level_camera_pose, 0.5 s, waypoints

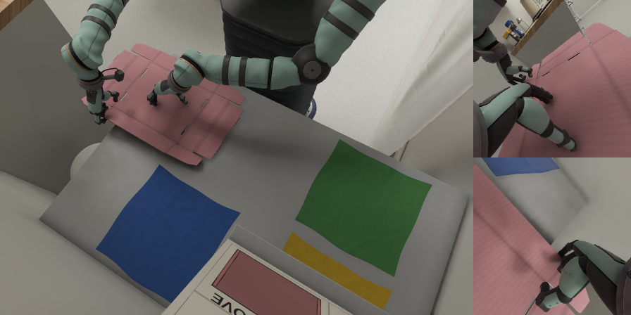R -396 777 462, 18 94 29, -47 34 -81, 31, tips 13 10 91, 12 71 92, 5 37 62. L -227 783 492, -2 100 -1, 100 2 -1, 79, tips 13 7 104, 18 -86 105, 4 -84 105. Base. Camera 1598, -3 93 36, 100 3 0
R401694366518594529453534419031t500500500i500500500m500500500 L443696373498600499600502499079t500500500i500500500m500500500 B500500500

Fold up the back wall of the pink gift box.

R404688370518594529453534419027i501492497 L444697373500600500600500499081t499500500m499497501
